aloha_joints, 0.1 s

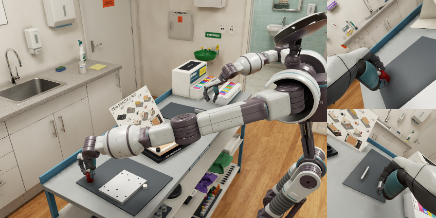R joints 97 71 -94 128 -135 66 -109, 599 -280 164, 0 1 -100, 100 -5 0, 24, tips 21 35 153, 30 80 155, 6 80 154. L joints 93 47 -99 27 130 -46 -50, 874 669 63, 0 0 -100, -97 25 0, 30, tips 21 -34 153, 34 -84 155, 9 -84 155. Torso joints 530. Base. Camera -115 1495 1023, 48 -76 -44, -85 -52 -3
[1.615, 0.814, -1.725, 0.476, 2.277, -0.801, -0.866, 0.25, 0.021, -0.034, 0.153, 0.034, -0.084, 0.155, 0.009, -0.084, 0.155, 1.692, 1.234, -1.648, 2.241, -2.349, 1.159, -1.900, 0.20, 0.021, 0.035, 0.153, 0.030, 0.080, 0.155, 0.006, 0.080, 0.154, 0.530, 0.000, 0.000, 0.000]

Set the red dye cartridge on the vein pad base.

[1.615, 0.814, -1.725, 0.475, 2.277, -0.801, -0.866, 0.13, 0.022, -0.035, 0.153, 0.033, -0.080, 0.155, 0.009, -0.083, 0.154, 1.692, 1.234, -1.648, 2.241, -2.348, 1.159, -1.900, 0.21, 0.021, 0.035, 0.153, 0.030, 0.080, 0.155, 0.006, 0.080, 0.154, 0.530, 0.000, 0.000, 0.000]
